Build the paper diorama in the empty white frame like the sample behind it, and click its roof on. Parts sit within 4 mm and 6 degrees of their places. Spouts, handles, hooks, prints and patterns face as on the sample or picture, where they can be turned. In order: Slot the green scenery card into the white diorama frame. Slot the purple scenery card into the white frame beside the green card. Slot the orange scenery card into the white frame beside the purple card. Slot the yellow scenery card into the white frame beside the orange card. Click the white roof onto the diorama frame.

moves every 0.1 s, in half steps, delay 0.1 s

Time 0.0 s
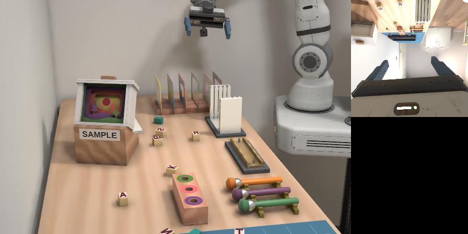C520 R525570635503534406599510507110e591494660

hold
R496500493503500501500
R489502483507500501500
R475506464513502500500
R457510443521504501500
R445512425527504504500
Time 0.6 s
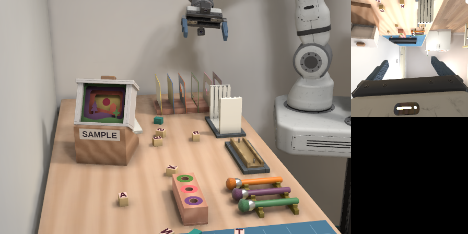C520 R521571630503541409599509507110e592494659

R439512417531504504500
R435512412533504503500
R433512413533506503500
R434512410534506505500
R435512412534506505500
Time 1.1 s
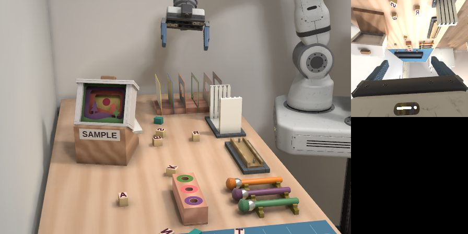C520 R505574608499565424599510507110e589494653

R435512412533506503500
R433514413531506504500
R433512413532504506500
R435512412534504505500
R435512412533504503500
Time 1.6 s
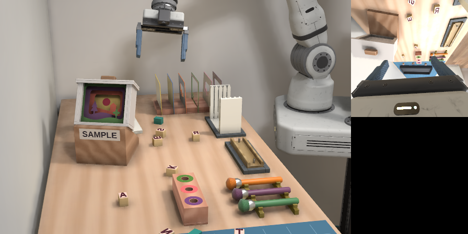C520 R487578586495584447599511507110e577497644

R435512414533506503500
R435510414529504503500
R435510414524504503500
R441512420524504503500
R448512430527504504500
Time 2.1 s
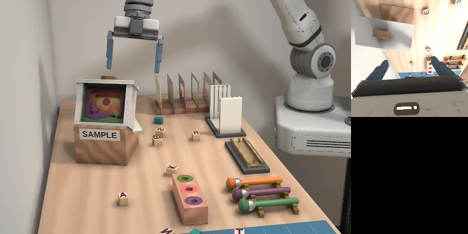C520 R470581565492595471599510506110e558509627

R464508451524502503500
R479504477517502502500
R494500496508502503500
hold
hold
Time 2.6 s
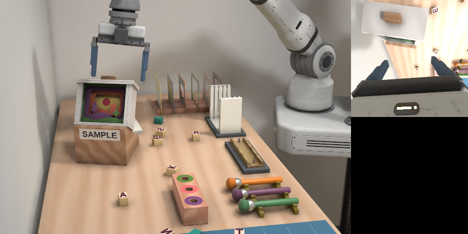C520 R463582557489599487599511506110e548522614

hold
R504498512502500499460
R512494528504500498460
R525488552506498499460
R536482574509498500460
R543478592509498500460
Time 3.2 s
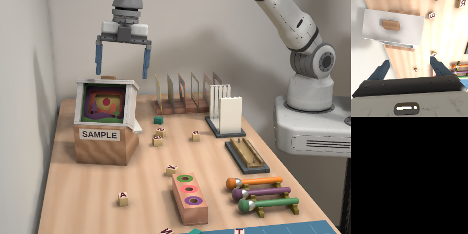C520 R466582562490599489599510507099e551518617

R545478601511500499460
R547480604512498498460
R549482603512498498460
R549486603512498498463
R547488604512500498500
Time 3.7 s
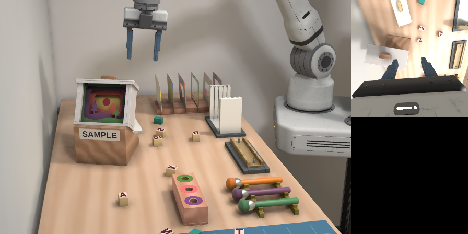C520 R478577587491600498599509509054e565505630

R547494604512500498500
R548500606512498498500
R550504605514498497500
R549508603514498497500
R546514602513498500500
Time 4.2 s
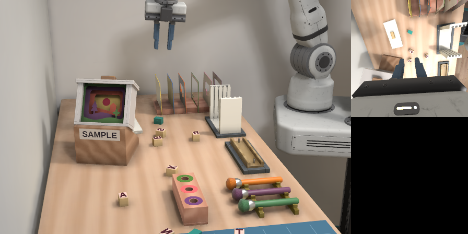C520 R491576614492599509599507511026e580497641

R547518604513500500500
R547524604512500498500
R545528601512498498500
R545530601512498498500
R546532598512500498500
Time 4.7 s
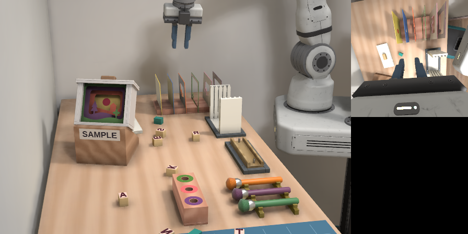C520 R504581640493598519599504513026e594493649

R544542594513500500500
R538554586515498499500
R529568564514498497500
R517576541512498498500
R507564519509500500500
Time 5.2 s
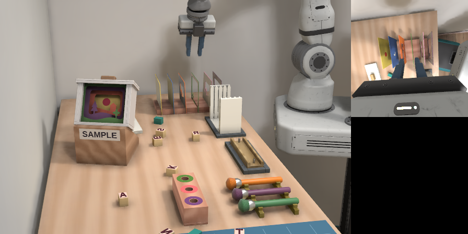C520 R515593662495595530599501515026e599492652

R501542506504500500500
R500518500
hold
R500500500
hold
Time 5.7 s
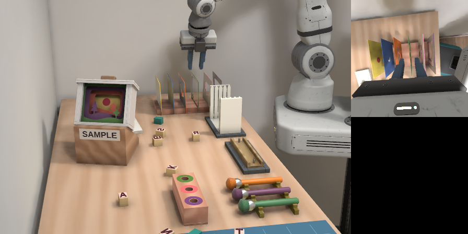C520 R516603664495594533599500515026e594493651

hold
hold
R500508500502500499500
R499518503
R500530504
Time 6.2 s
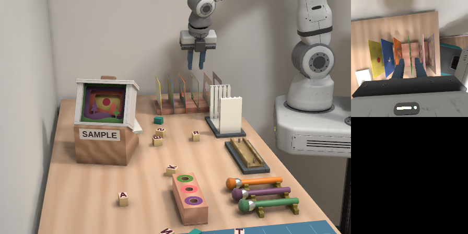C520 R516604665495594534599500515026e593493651

R501538506499498498500
R500542504
R497540504
R498532501
R500524500
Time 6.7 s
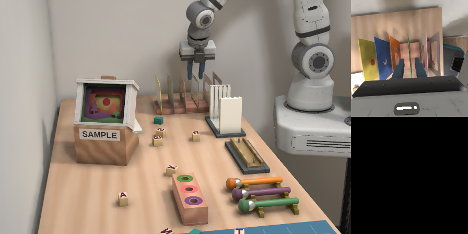C520 R515613666496594534599499516026e586494651

hold
R500504500
hold
R500500500502500499474
hold
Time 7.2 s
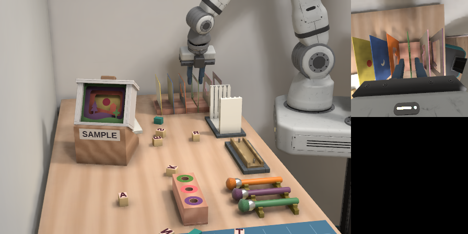C520 R515616666496594534599499516026e584495651

R500500500500500500500
hold
hold
hold
hold
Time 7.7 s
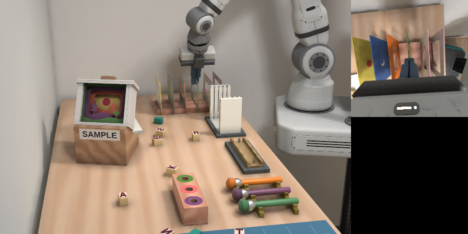C520 R515616666496594534599498516001e584495651

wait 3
R502488499500500500508
R502474499
R500454500
R500440500
R500420500
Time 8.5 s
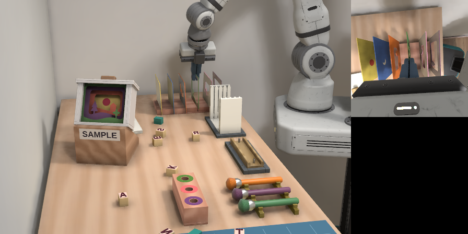C520 R516611666496594534599499516001e588494651

R502406499
R508400489
R517406476
R531426450503500501500
R540450430504500500500
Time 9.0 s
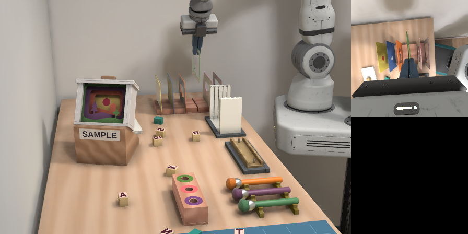C520 R517588663496594534599499516002e603492652

R549476416506500499500
R552494413506500499500
R553502410504500500500
R554502409504500500500
R554502409504502500500
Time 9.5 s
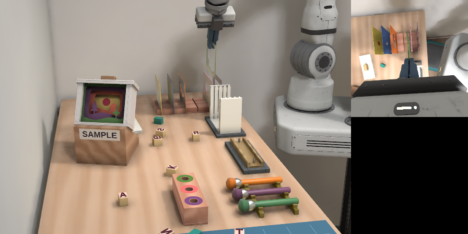C520 R528581643495592539599499517002e611492653

R553504410504502500500
R547508417
R541512427502500499500
R529516451502500499500
R517518471502500499500
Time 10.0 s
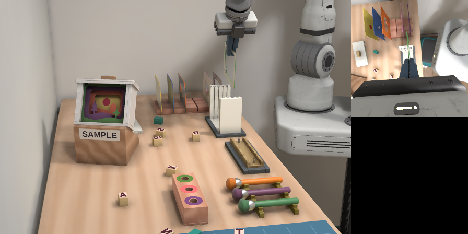C520 R541582620494590543599499516002e608492651

R506514490
hold
R500500500
hold
R498500501
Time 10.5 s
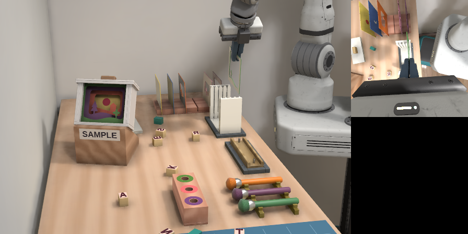C520 R543585617495590544599498516002e607492650

R495506503501500502500
R494512505502500504500
R496516502
R499514498
R500512496497500499500
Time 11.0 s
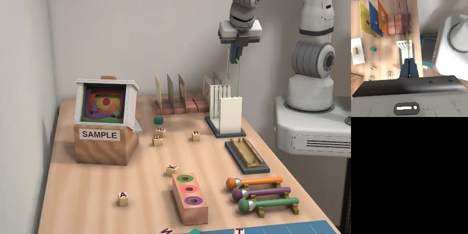C520 R542587618493589544599499516002e606492650

R500510496496500500500
R499510503493500499500
R498512505490500498500
R497522508490500498500
R497528508490500498500
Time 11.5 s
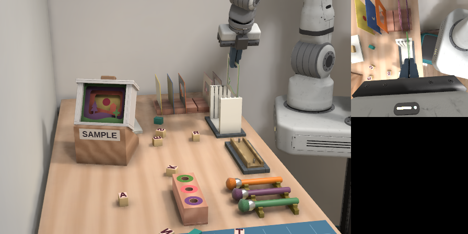C520 R542590618494592539599499516002e606492650

R498520505
hold
hold
hold
R501520502498500501500
R500542504497500499500
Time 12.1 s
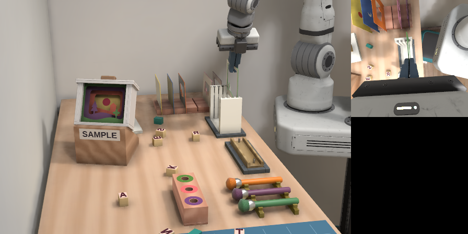C520 R541594619495593536599499516002e606492650

R499560503
R500566500
R500568500
R500560500
R500546500
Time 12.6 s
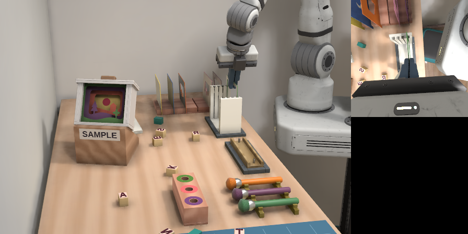C520 R541608620495594535599499516002e599493644

R500528500498500501510
R500512500498500501506
R500504500500500500500
hold
hold
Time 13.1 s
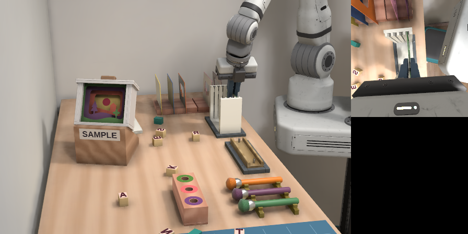C520 R541615620495594534599499516005e595493641

hold
hold
hold
R500486500
R501470502
R499448507
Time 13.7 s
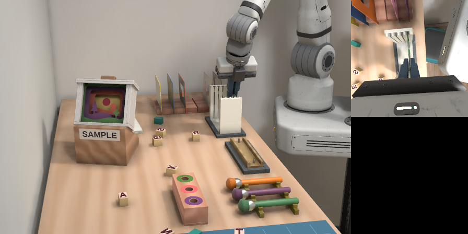C520 R541613620495594535599499516005e595493641

R498438519
R493448553
R488472590500500500521
R484492609
R483502615
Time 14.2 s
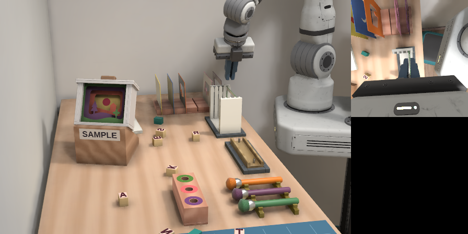C520 R540602633495594534599499516009e606492651

R483506615
R483508615
R486512608
R487514597
R490516568
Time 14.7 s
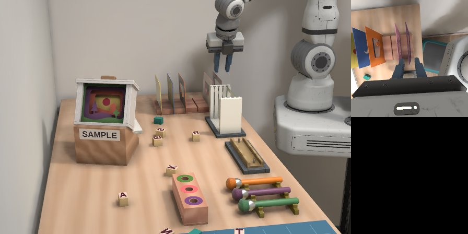C520 R537604661496594533599499516026e612492653

R493520539
R498514517
hold
R500500500
hold
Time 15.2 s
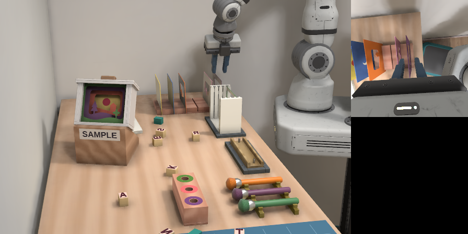C520 R536607668495594534599499516026e610492653

hold
R500508500
R500516500
R500528500502500499500
R500532500
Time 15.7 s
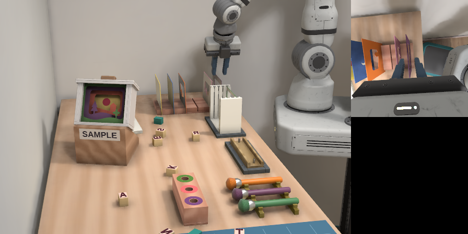C520 R536609668495594534599499516026e608492653

R499530498
R500522500
R500512500
hold
hold
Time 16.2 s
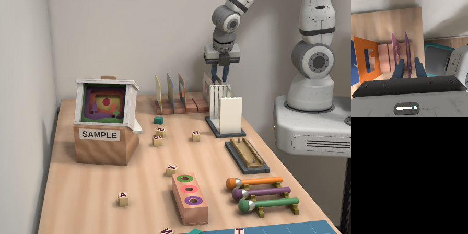C520 R536615668496594535599499516026e602492652

R500500500500500500474
hold
hold
hold
hold
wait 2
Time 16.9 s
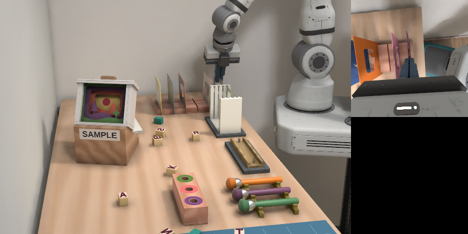C520 R536615668496594535599499516001e602492652

hold
R500488500
R500472500500500500508
R502450499
R502432499
R502412499
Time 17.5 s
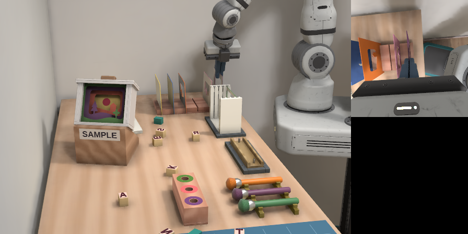C520 R536610668496594535599499516001e607492652

R501398497
R502396479
R503408453
R506436425504500500500
R507466404507500501500
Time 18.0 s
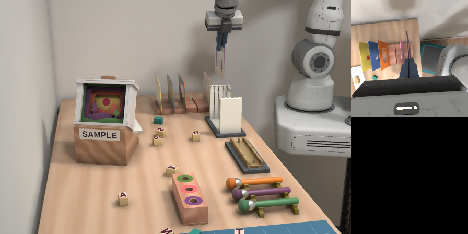C520 R536586663495594535599499516002e623493655

R508488393507500501500
R508498388504500500500
R508502388504500500500
R508504388505500502500
R507506395505500502500
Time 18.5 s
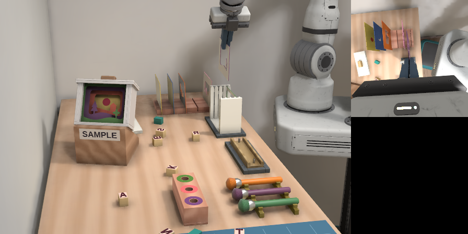C520 R538581637494591540599499516002e616492657

R508510406
R505516435502500499500
R503518462
R501514484
R500506496500500500500
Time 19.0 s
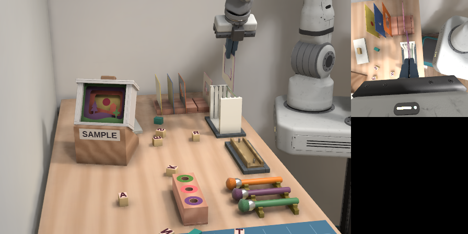C520 R539583617494590544599499516002e605492649

hold
hold
R499506498501500502500
R500512496503502501500
R500514496
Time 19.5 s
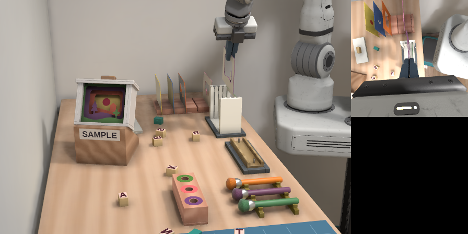C520 R538584617493590544599499516002e604492648

R500514496
R501512497498498501500
R501510497496498500500
R499508503493500499500
R499512507490500498500
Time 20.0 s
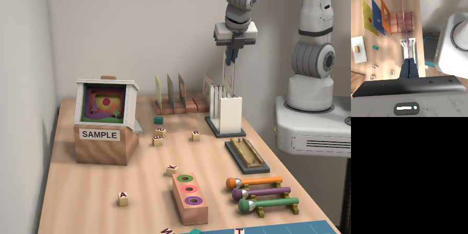C520 R539588616493590544599499516002e603492647

R497522508490500498500
R498528510490500498500
R498520505
hold
hold
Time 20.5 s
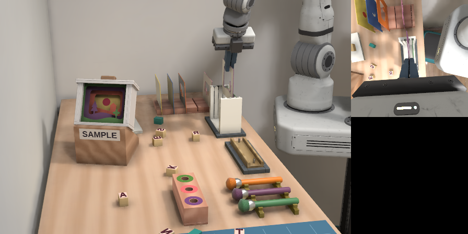C520 R538593618495593537599499516002e604492648

hold
R501520502
R499542503497500499500
R499562503
R498568501
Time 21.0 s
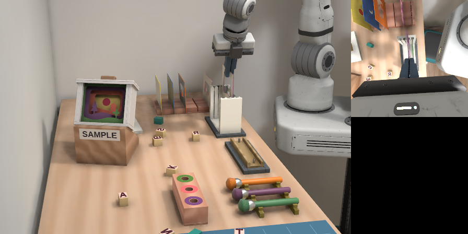C520 R538598618495593536599499516002e602492647

R500566500
R499560498
R500544500
R500530500498500501510
R500514500498500501506
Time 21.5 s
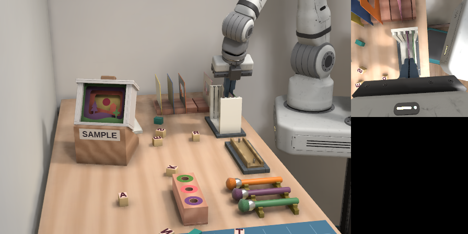C520 R538613618495593536599499516002e594494640

R500504500
hold
hold
hold
hold
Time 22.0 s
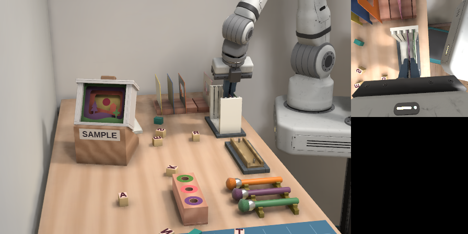C520 R538614618495593535599499516005e593494639

hold
R500488500
R500472500
R499452503
R492442511
R474448536
R452466565500500500521
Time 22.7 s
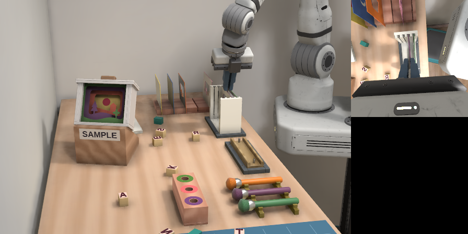C520 R538606619495593535599500516005e598493644

R439486583
R435500588
R435506588
R433508588
R433508588
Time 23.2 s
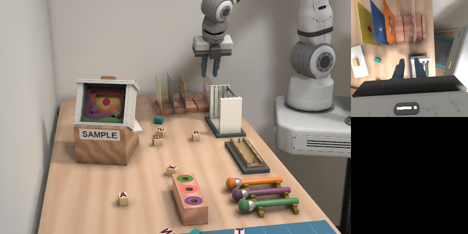C520 R524602638495594534599499516026e597493647

R435510588
R439510583
R447514572500500500500
R463518551
R478520527
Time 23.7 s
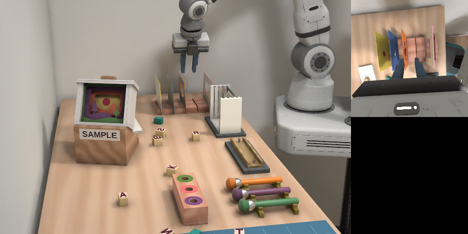C520 R509605660496594534599499516026e586495650

hold
R498504501
hold
R500502500
hold
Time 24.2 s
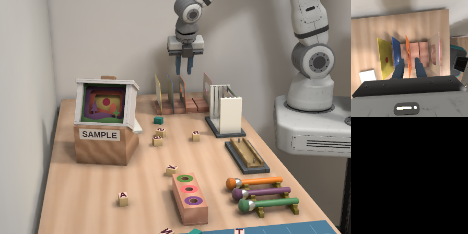C520 R506607663495594534599499516026e582495650

R500508500
R500516500
R499528498
R499532498
R500530500
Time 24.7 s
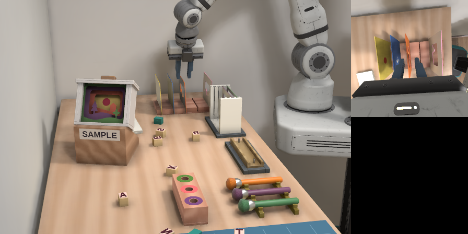C520 R506611663496594534599499516026e580496650

R500522500
R500512500
hold
hold
R500498500500500500474
hold
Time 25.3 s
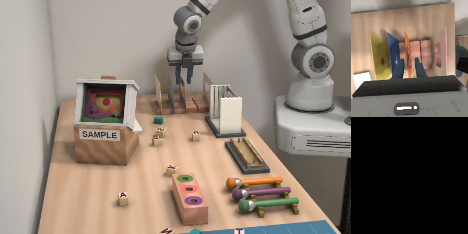C520 R506615663495594534599499516026e577497650

hold
hold
hold
hold
hold
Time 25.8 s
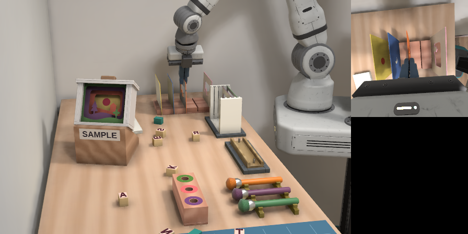C520 R506615663495594534599499516001e577497650

hold
R500488500
R500470500500500500508
R503446501
R502426499
R502406499
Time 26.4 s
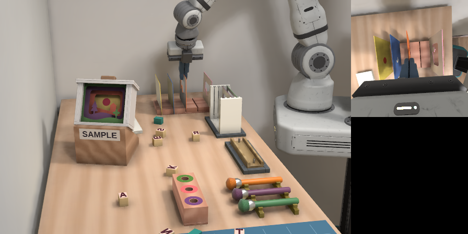C520 R506610663496594534599499516001e581496650

R504394494
R517396476502500499500
R532412452504500500500
R548444428504500500500
R556472413505500502500
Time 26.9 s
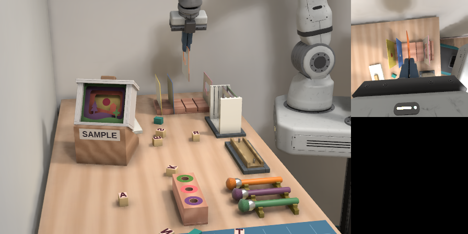C520 R509585658495593535599499516002e596493651

R561492405507500501500
R562500403506502499500
R565502403504502500500
R563504404504500500500
R561506408504500500500
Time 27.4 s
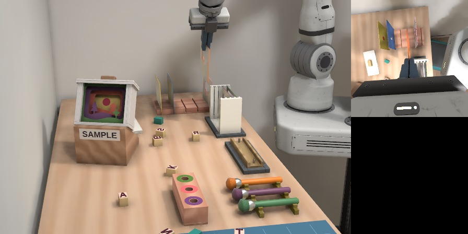C520 R524581634494591541599499516002e604492650

R552510417504500500500
R537514441
R523516466502502499500
R509512486
R502506495
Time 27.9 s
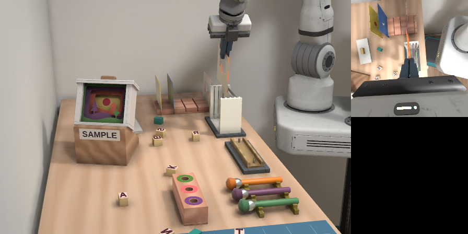C520 R535583617494589544599499516002e602492647

hold
hold
R499506498
R499510498500498500500
R500514496
